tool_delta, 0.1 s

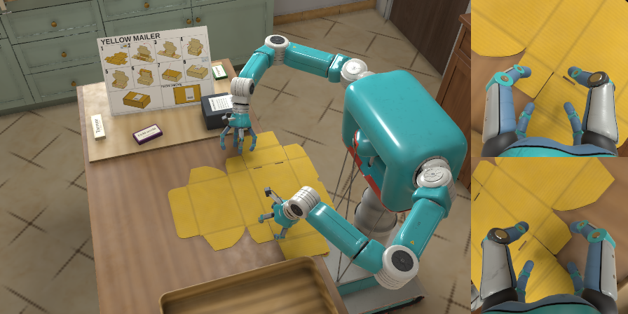R -15 1268 1219, -9 82 -56, -17 54 82, 90, tips 0 -49 123, 49 0 123, 0 54 123, -49 0 123. L 103 1276 904, -32 88 34, -5 -38 92, 78, tips 0 45 124, 45 0 123, 0 -47 124, -45 0 123. Base. Camera 1329, -1 73 68, 100 2 0

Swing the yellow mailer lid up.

R543501501518500536496t500500500i501500500m500495500r499500500 L483531512509491537495t500496499i494500500m500506499r506500499 B500500500
